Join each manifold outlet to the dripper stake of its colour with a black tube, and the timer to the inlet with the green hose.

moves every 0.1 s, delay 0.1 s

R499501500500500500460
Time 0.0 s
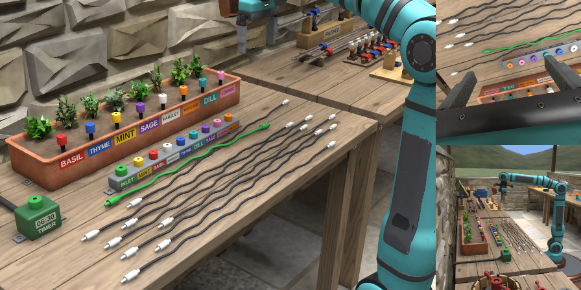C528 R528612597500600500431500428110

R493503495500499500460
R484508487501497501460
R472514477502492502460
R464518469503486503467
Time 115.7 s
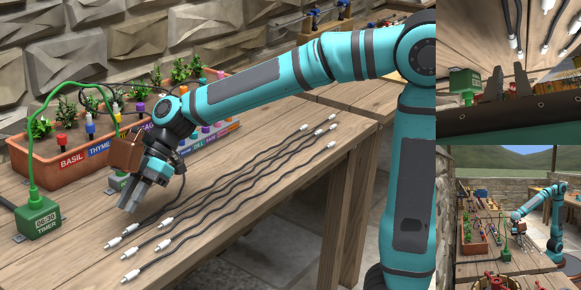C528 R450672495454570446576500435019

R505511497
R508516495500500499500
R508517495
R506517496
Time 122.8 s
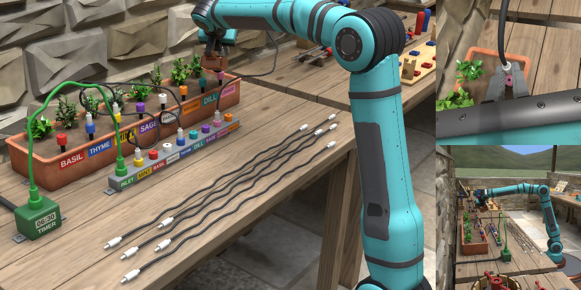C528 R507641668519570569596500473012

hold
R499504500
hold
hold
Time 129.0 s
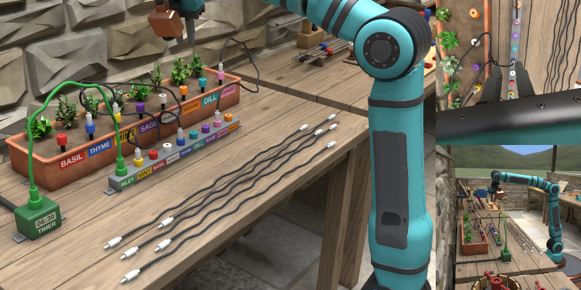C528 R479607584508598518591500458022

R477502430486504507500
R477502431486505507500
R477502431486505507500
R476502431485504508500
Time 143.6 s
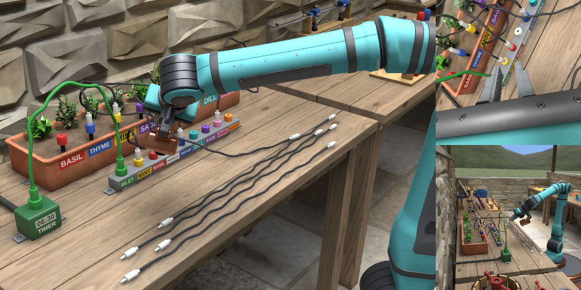C528 R470637534477570568594533498022

R508476493496512511500
R512465492494516516500
R512462495494517517500
R511463500494517517500
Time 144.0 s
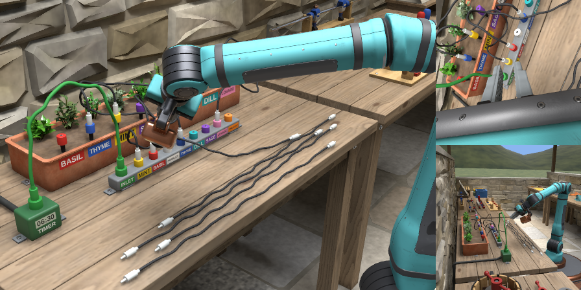C528 R473629532476570567588544485019

R511463505494517517500
R513465509494517516500
R515466513495517516500
R517470517495517516500
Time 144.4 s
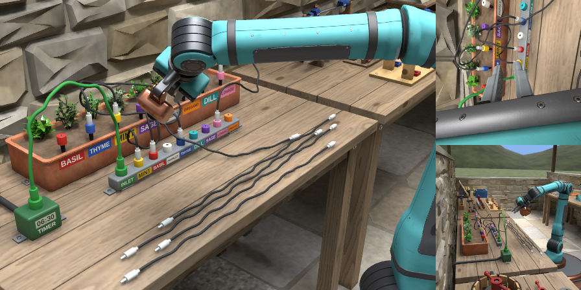C528 R477617533476570567573559464019

R520473520495518517500
R523478522494517517500
R525482524494517517500
R526486525494517517500
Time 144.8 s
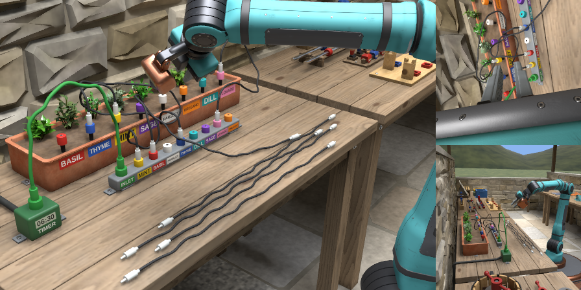C528 R484607540476570567551568447019

R528489526495518517500
R528492527495518516500
R528495527495518516500
R528497527494518515500
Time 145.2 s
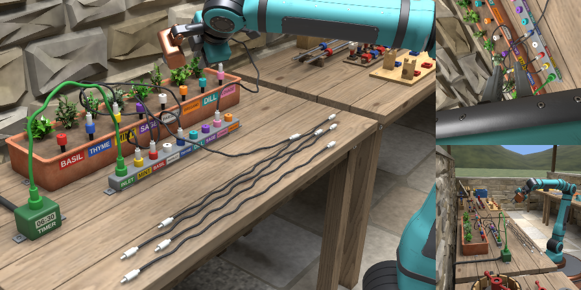C528 R494604548476570568524572435019

R528499527494519513500
R528500527494520511500
R527500526495522510500
R527500526495523509500
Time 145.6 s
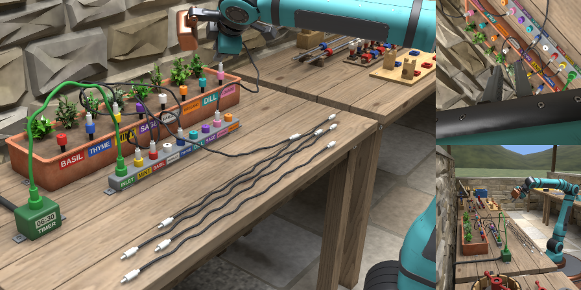C528 R503603557480571567497568427019

R526500527496523509500
R526500527496523508500
R527500527497523508500
R527499527497523508500
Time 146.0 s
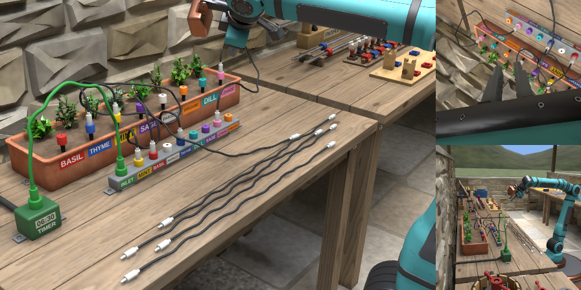C528 R513603566491574567470562428019

R527500528498523508500
R527500528499523508500
R527501528499523508500
R527503528500523508500
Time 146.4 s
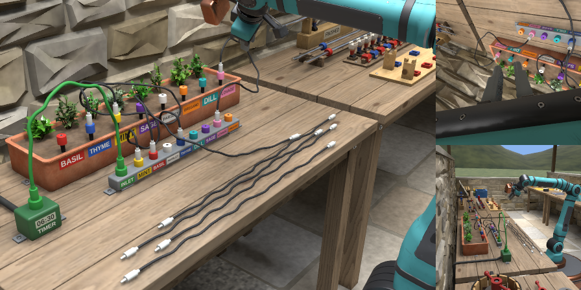C528 R522602575502575566446556438019

R527505528500524508500
R526508528501524508500
R526510528502524507500
R525514527502523507500
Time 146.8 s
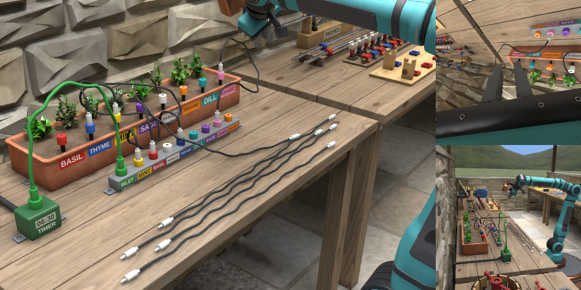C528 R532604585512576564425550456019

R525518526503523507500
R523521525503523507500
R522524523504523507500
R519528521505523506500
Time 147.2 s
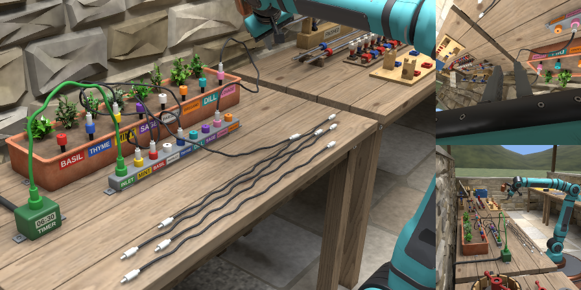C528 R540610594523576561412543480019

R517530520505523506500
R515532518506523506500
R514534516506523506500
R513535514507523506500
